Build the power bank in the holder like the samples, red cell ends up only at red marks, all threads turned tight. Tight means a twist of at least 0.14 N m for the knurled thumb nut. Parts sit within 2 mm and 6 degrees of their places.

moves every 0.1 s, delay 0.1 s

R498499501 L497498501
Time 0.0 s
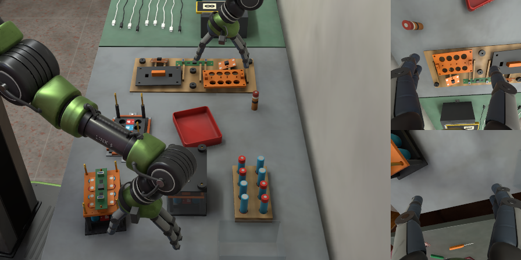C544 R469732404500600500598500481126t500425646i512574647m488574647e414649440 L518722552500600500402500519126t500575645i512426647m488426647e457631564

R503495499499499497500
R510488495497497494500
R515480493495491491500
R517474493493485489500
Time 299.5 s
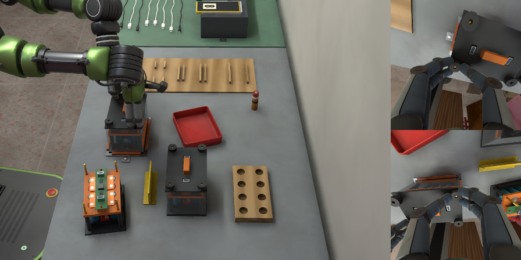C544 R460724488500600499499499400011t500485645i512512645m488512646e374661484 L442724517500600502516502401010t500515644i512487646m488488646e367675581

R500497499501580499500 L498498500498579501500
R500497499501578498500t500516493i500490496m500490496 L498498501498578502500t500484493i500510496m500510496
R500497499501568498500t500506498i500497499m500497499 L498498501499568502500t500495498i500504499m500504499
R500497499500550497500t500499500i500501500m500501500 L498497500499550502500t500501500i500499500m500499500
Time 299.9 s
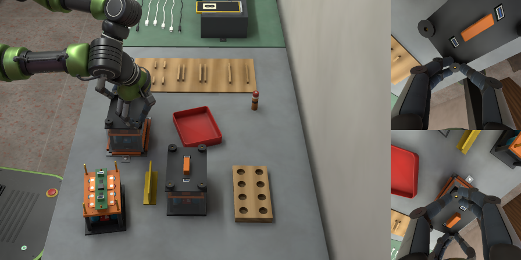C544 R460724487498600500418498442010t500485645i512512645m488512646e361670487 L442724517501600501430501429010t500515644i512487646m488488646e378668576

R500497500500512498500t500498500i500503500m500502500 L498498500499511501500t500502500i500498500m500498500
R499498501500473498500t500497500i500504500m500503500 L499498499500473501500t500503500i500497500m500497500
R499498501500444499500t500496500i500505500m500504500 L499499499500444500500t500503500i500496500m500497500
R499499501500432499500m500504500 L499499499500433500500t500503500m500497500
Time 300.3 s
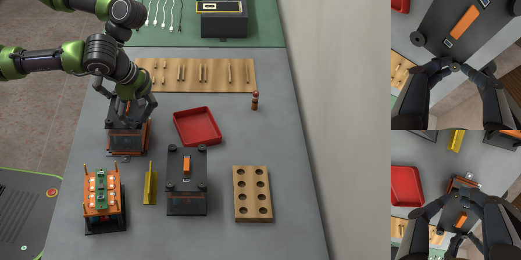C544 R460723487499600500413499451016t500481645i512515646m488515646e358672488 L442724517500600501423501436016t500518645i512484646m488485646e382665573

R500498502501439499500 L498499500499440500500t500501500i500498500m500498499
R500498502502452499500 L499498500498454500500
R499498502501464499500i500501500 L499498500498465500500
R499498501501470500500i500502500m500502500 L499499500499471500500
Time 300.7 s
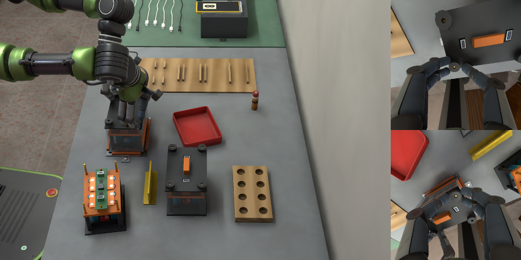C544 R460723487500600500459500409022t500479645i512518646m488518646e366667485 L442724517500600501475501403020t500520645i512482646m488482646e373672579

R499499501500473500500i500502501 L499499501500473500500i500499500
R499498500500471500500t500504500i500498501m500497501 L499499501500471500500t500498501i500503500m500502501
R498499500500458500500t500505500i500497501 L499500501500458500500t500497501i500504500
R498499500500445500500t500505500i500496500 L499500501500445499500m500503501
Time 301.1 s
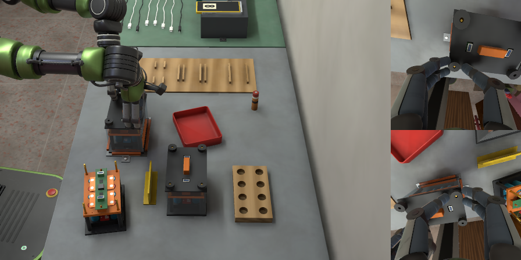C544 R460723487500600500490500401021t500480645i512518647m488518647e371663484 L442724517499600500507501400019t500519645i512482646m488483646e369674581

R498498501500443500500t500500499i500495500m500495500 L500499500500443499500t500495500i500504500m500504500
R497498501501454501500t500499500i500495500m500495500 L500498500499455499500t500499500i500499500m500504500
R498498501501491501500t500504499i500499499m500498499 L499499500499491499500t500498499i500500501m500501500
R499499501500529500500t500511496i500495497m500494497 L498499500500529500500t500491496i500506498m500506498
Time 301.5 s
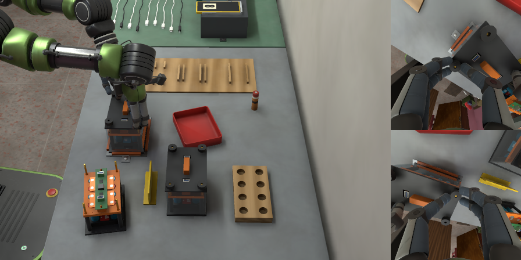C544 R459723487500600500543500410015t500481645i512514647m488513647e381655483 L442724517499600500558501418015t500517646i512485646m488485647e363676582

R500499501500558500500t500514495i500492496m500492496 L498499500500557500500t500483492i500513495m500511495
R500499501500571500500t500514494i500491496m500490496 L498499500499571500500t500487494i500510496m500508496
R500498500501577500500t500516494i500490497m500489496 L498498500498577500500t500486494i500509496m500508497
R500498500501577499500t500517493i500489496m500488495 L498498500498576500500t500484493i500510496m500509497
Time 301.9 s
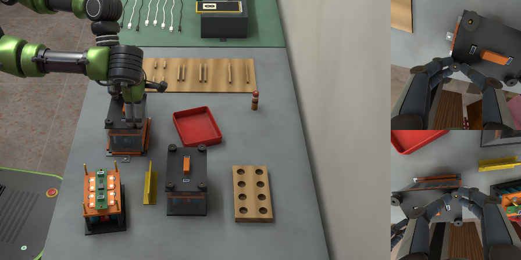C544 R460723487499600499489499401011t500484644i512512645m488512646e374661483 L442724517500600502506502400011t500516645i512487646m488488645e367675581

R500498500501564498500t500519491i500488495m500486494 L498498500498564501500t500482492i500512495m500510496
R500499500501549498500t500520491i500488495 L498497500498549501500t500480491i500514494m500512495
R499500500500489500500t500516493i500490495m500488494 L499499500500489500500t500480490i500516493
Rt500512495i500490496m500489496 L500499500t500480491
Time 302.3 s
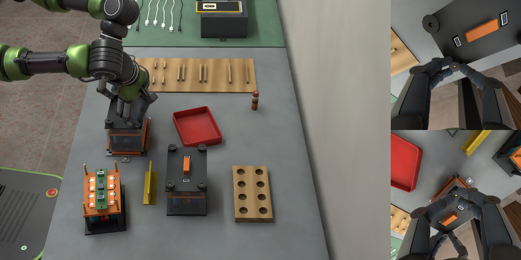C544 R460722487500600500431500427004t500489642i512510645m488511645e362669486 L441724517501600501444501417011t500515644i512485646m488488645e376670577

Lm500513495
Rt500514494i500489495m500488495
L499499501
R499499500500501500500t500515493i500488495m500487494
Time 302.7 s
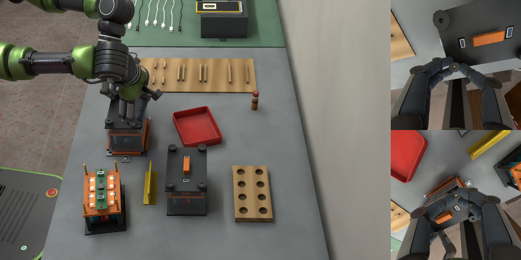C544 R460722487499600499450499413004t500489643i512510645m488510645e366667485 L442724517501600502466502406009t500514644i512487646m488488646e373671578

hold
hold
hold
R499499501
hold
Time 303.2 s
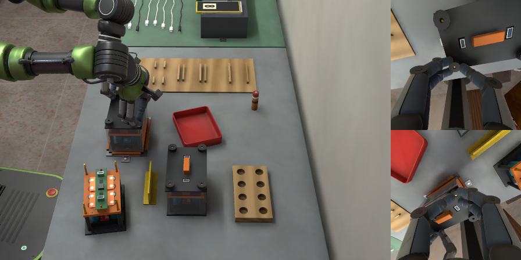C544 R460722487499600500450499414004t500489643i512510645m488510645e366667485 L442724517501600501467502406009t500514644i512487646m488488646e373671578

Lt500482492m500514494
hold
L499499501500501500500
Rt500511495i500492496m500491496 L499498501500519500500
Rt500499500i500502499m500501499 L499498501499542501500t500484493i500513495m500512495
Rt500490502i500510501m500510501 L499497501499560501500t500493497i500506498m500505498
Rt500487503i500512502m500512502 L499497501498566501500t500501500i500500499m500499500
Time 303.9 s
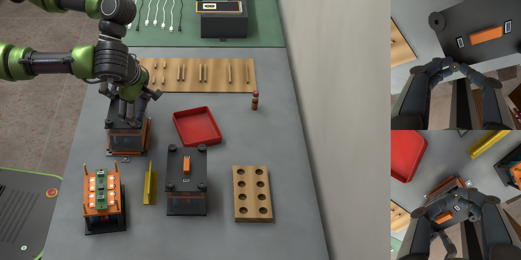C544 R460722487499600499450499414004t500489643i512511645m488511645e366667485 L442724517501600502452502412010t500514644i512486646m488488646e375670577

R499494501500498500500t500486503m500511502 L499497500499535501500t500501500i500499500m500498500
R499488501500497500500t500493502i500504501m500505501 L500498499499492501500t500502500i500498500m500496501
R499485500i500503500m500503500 L499498499499467501500t500503499i500498499m500495500
R498487500 L499498500499462500500i500498500
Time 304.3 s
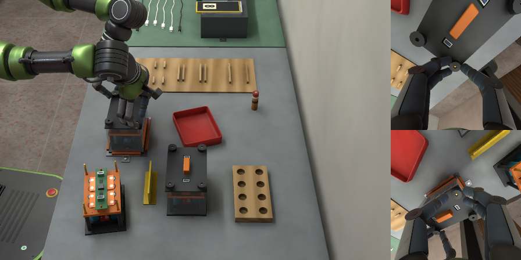C544 R460721488499600500451499413028t500476646i512521647m488521647e366667485 L442724517501600500419501441015t500517645i512484646m488486646e381666573

R498489501 L498499500499467500500i500498500
R498491501 L499499500500471500500
R499492501 L499499500500473500500t500501501i500498500m500498500
R499493500 L499500500500473500500t500501501
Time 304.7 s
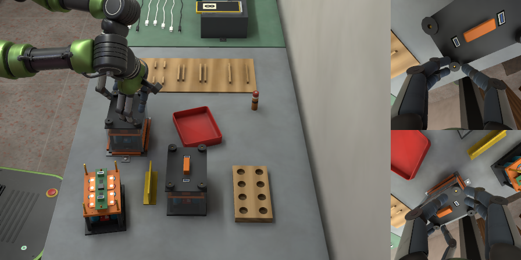C544 R460718487499600500452499412030t500476646i512523646m488523647e366667485 L442724517500600500445500417020t500519644i512482646m488482646e376670577

R499494500 L500500500500461500500t500502502m500497501
L500500501500446500500t500500501i500501501m500501501
L500499501500433499500t500495501i500504501m500508501
L499499501499427499500t500495500m500504500
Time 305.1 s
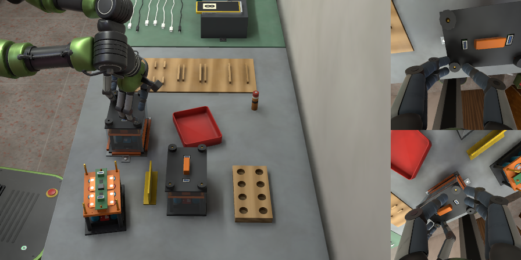C544 R460716487499600500452499412030t500476646i512523646m488523647e366667485 L442724517500600501485501401024t500521645i512480646m488480646e371673580

R499499501 L499498500499433499500t500495500i500505500m500505500
L500498499498446499500t500499500i500506500m500504500
L500499499499482499500t500493497i500505498m500505498
L499499500499521499500t500485493i500510495m500511495
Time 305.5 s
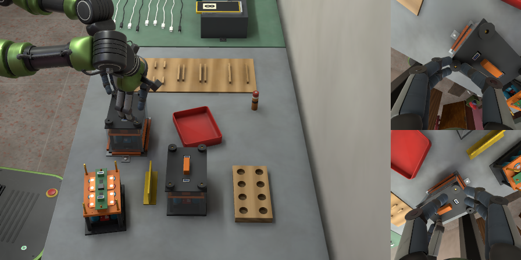C544 R460716487499600500452499412030t500476646i512523646m488523647e366667485 L442724517499600501555501416015t500517646i512485647m488486647e363676582

L499499500500552499500t500479490i500515493m500516493
L498499500499569500500i500515493
L498498500499576500500t500480491
L498498500498578500500
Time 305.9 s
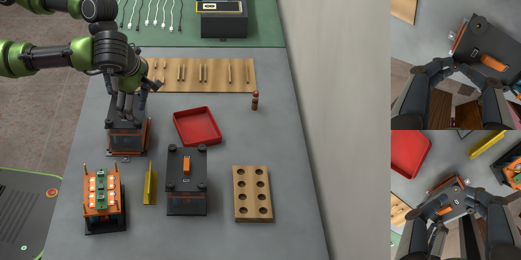C544 R460716487499600500452499412030t500476646i512523646m488523647e366667485 L442724517500600502523502403009t500515644i512487646m488489645e366675581

L498497500498567501500i500515494
L499499501500478500500
hold
hold
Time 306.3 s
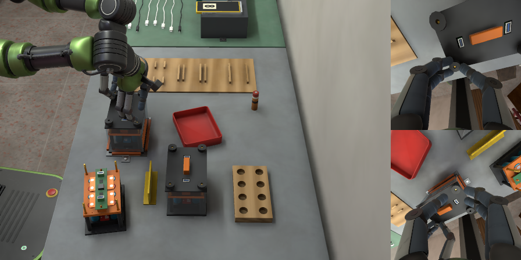C544 R460716487499600500452499412030t500476646i512523646m488523647e366667485 L442724517501600502459502409009t500514644i512486646m488489645e374671578

hold
hold
Lt500490496i500507497m500508497
Lt500499500i500500501m500501500
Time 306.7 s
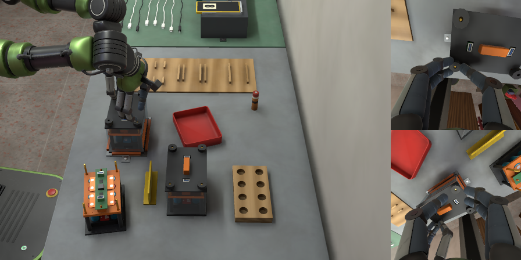C544 R460716487499600500452499412030t500476646i512523646m488523647e366667485 L442724517500600502499502400009t500515644i512488646m488488646e369674580

Lt500502500i500498500m500499500
L499499501500500500500t500503500i500497500m500497500
L499500501t500503500i500496500m500496500
Lt500505500i500493500m500492500
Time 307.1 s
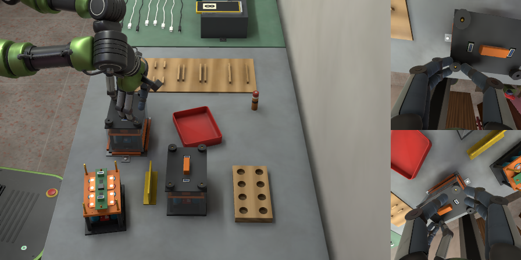C544 R460716487499600500452499412030t500476646i512523646m488523647e366667485 L442724518500600502501502400014t500517645i512486646m488487646e369674581

Lt500506500i500492500
Lt500504500i500495500
hold
hold
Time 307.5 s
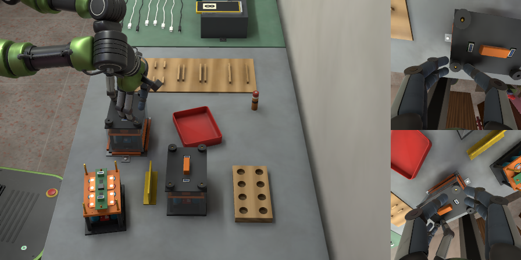C544 R460716487499600500452499412030t500476646i512523646m488523647e366667485 L442724518500600502501502400027t500523645i512478646m488479646e369674581

hold
Lt500501501
Rt500501500i500499500m500499500 L500494501500499500500
L501485501500497500500
L506478501499492500500i500499500m500498500
Ri500499500 L512478501499486500500
R496499501500497500500 L519483502499479500500
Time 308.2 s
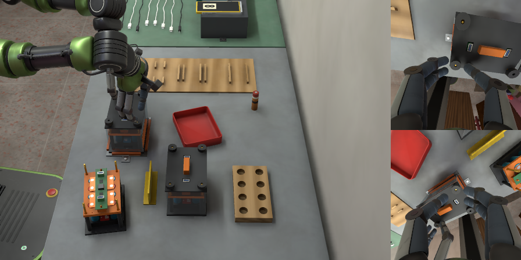C544 R460716487499600500452499412029t500477646i512522646m488522647e366667485 L442721518500600502504502400028t500524646i512478646m488479646e369674580

R492499501500493500500 L524489502499473500500
R485500501500486500500 L527494503499470500500
R479500501500480500500 L528497503499468499500
R474500502500475499500t500499499i500501500m500501500 L527498503499470499500
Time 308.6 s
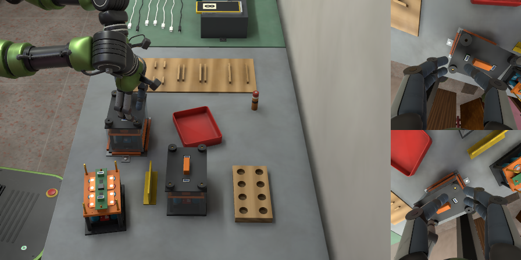C544 R459716488499600499456499410028t500477646i512522646m488522647e365667485 L448717518499600501525501403029t500524646i512478646m488477646e371672579

R470500502501471499500 L524499503499473499500
R468501502501470500500t500499500 L520499502499477499500
R470501502501471500500 L516499502499481499500
R474501502500475500500 L511499501499487499500
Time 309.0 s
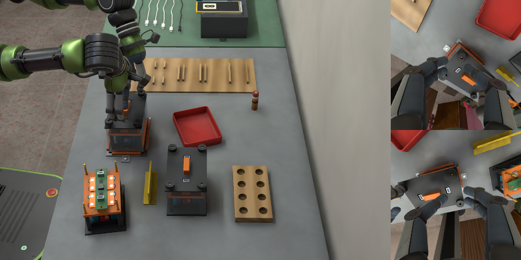C544 R449716488500600500486500401030t500476645i512523646m488523647e362669485 L458717519499600500557500418029t500524646i512478646m488477646e374671578

R479500502500480500500
R485500501500486500500
R490499501
R495500501500496501500
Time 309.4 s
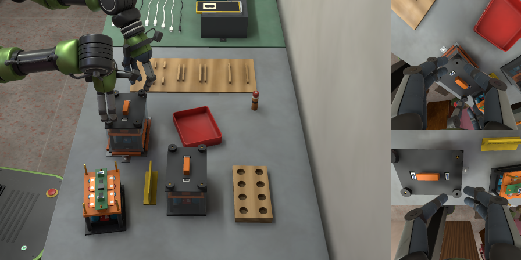C544 R443716488501600500510500400030t500476646i512523646m488523647e359671485 L461717519500600499566499425029t500524646i512478646m488477646e375670577

hold
hold
hold
hold
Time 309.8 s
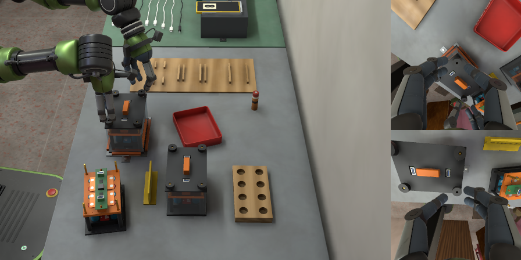C544 R442717489500600500513500401030t500476646i512523646m488523647e359671485 L461717519500600499566499425029t500524646i512478646m488477646e375670577

hold
L499499501500499500500
hold
R498500501
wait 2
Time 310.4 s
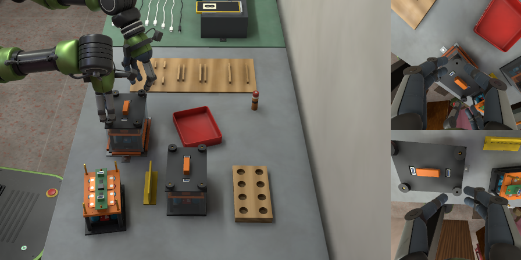C544 R441717489500600500513500401030t500476646i512523646m488523647e359671485 L461717519500600499566499425029t500524646i512478646m488477646e375670577

hold
R498503500500507500500 L499503497501512500500
R498507500500512500500t500501500m500499500 L499507494501523500500t500499499i500499500
R498511500500512499500i500499500 L499511494501522500500t500496499i500502500m500502500
R498514500i500499500 L499514496t500499500i500501500
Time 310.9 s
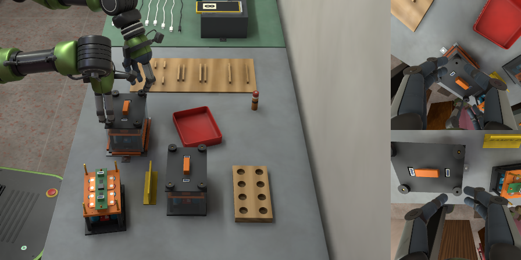C544 R441718489500600500508500400030t500476646i512523646m488523647e358671485 L461717518500600500559500419029t500524646i512477646m488477646e376670577

R499514500t500501500m500499500 L499514499500506500500t500497500i500502500
R498512500500501500500 L499513500t500500501
R499509501t500504498i500498499m500497499 L499510501t500497499i500502500m500502500
R499506501t500505500i500496500m500496500 L499507501t500496500i500503500m500503500
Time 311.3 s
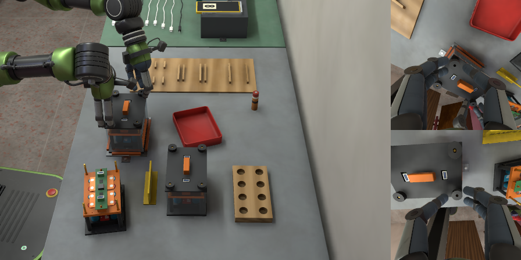C544 R441722488500600500501500400028t500477646i512522646m488522647e356672486 L461722517500600500549500413025t500521645i512479646m488479646e378669576

Rt500510500i500489500m500490500 Lt500495500i500510500m500510500
Rt500504499i500497499m500497499 Lm500504500
Rt500502500i500499500m500498500 Lt500496500i500504500m500504500
Rt500502499i500498499m500498499 L499499500m500501500
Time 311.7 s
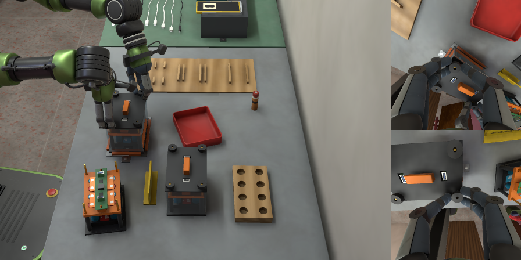C544 R441724488500600500501500400016t500483645i512517647m488516647e356672486 L461724517500600500549500413016t500517645i512484646m488483647e378669577

Rt500511497i500491498m500491498 Lt500492497i500505498m500507498
Rt500519492i500485495m500485495 Lt500485493i500512495m500513495
Rt500521490i500483494m500483494 Lt500479489i500517492m500518492
R499499500500504500500t500515494i500488496m500489496 L499499501500504499500
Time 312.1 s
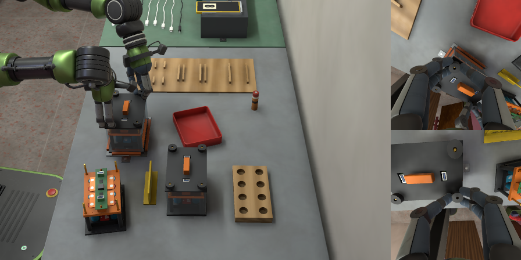C544 R441724489500600500502500400011t500486645i512515646m488514646e356672486 L461724517500600500549500413011t500514645i512487646m488486646e378669576

R499499500500522500500t500513494i500489496 L498499501500524500500i500516493
R500499500500543500500 L498498501500546500500t500481491
R500499500500560500500m500490496 L498498501500564500500m500516494
R500499500500568499500t500516493i500488496m500488496 L498498501499572500500
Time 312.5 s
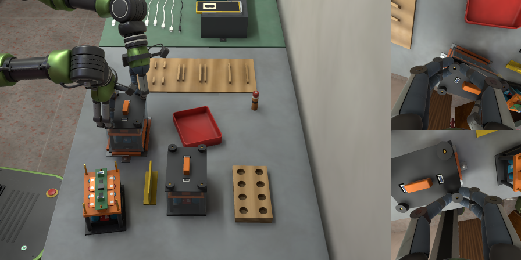C544 R441724488500600500475499403011t500486645i512514646m488513646e353674486 L461724517500600501522501403009t500514644i512487645m488487646e380668576

R499499500500572499500t500518492i500487495m500487495 L498498501499576500500
R499499499500572499500t500515493i500490496m500490496 L499498501498576501500t500485494i500512496m500512496
R499499499500566498500t500505498i500497499m500497499 L499498501499570501500t500495498i500504499m500504499
R500499500500553498500t500499500i500501500m500501500 L499498501499557502500t500501500i500499500m500499500
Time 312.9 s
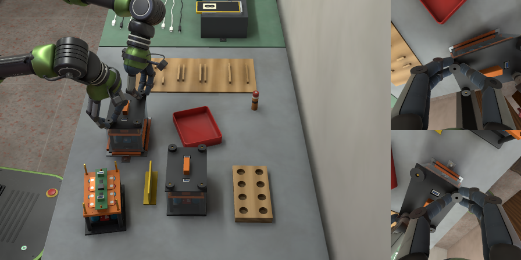C544 R441724488498600499415498447010t500485645i512513646m488512646e343678489 L460724517501600501445502416010t500514644i512488646m488487646e391659572

R499499500500517498500t500498500i500503500m500503500 L498498501499519501500t500501500i500497500m500498500
R499499501500479499500t500498500i500504500m500504500 L499498501499478501500t500502500i500496500m500496500
R498499501500450499500t500497500i500505500m500505500 L499499501500447500500t500502500i500496500m500496500
R499499502500436499500 L499499501500432500500
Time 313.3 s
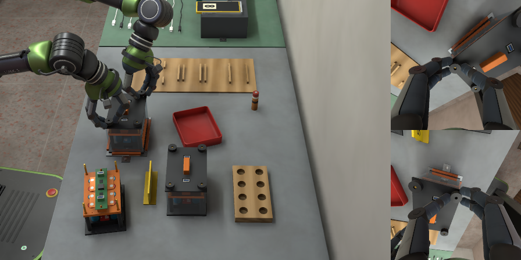C544 R441724488499600500408499460017t500482645i512516646m488515646e339679490 L461724517501600501433501426016t500518645i512485646m488484646e397652569

R499499502501430499500t500498500i500502500 L499499500499426500500t500502499
R500498502501428499500i500497500m500496500 L499498500499424499500t500501500i500503501m500504500
R500498501501427500500m500496500 L499498500498423499500
R499498501501429500500 L499498499498425499500t500502501
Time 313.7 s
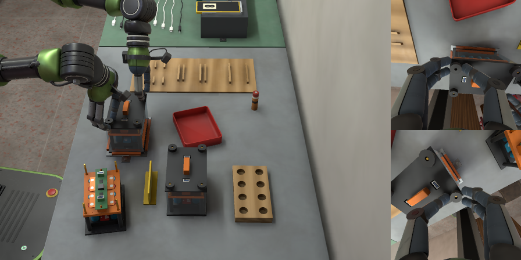C544 R441724488500600499460499409021t500480645i512518646m488517646e347676487 L461724517500600502506502400019t500520645i512484646m488483646e385664575

R499498501501438500500i500496500m500496500 L499498499498435499500i500505500m500504500
R499498502501454500500m500496500 L500498499498452498500t500496499i500504499m500503499
R499498502501489500500t500499500i500499500 L499498499499489499500t500487495i500509496m500510496
R500499501501524500500t500505499i500497499m500497499 L498499499499526499500t500479491i500514493m500516493
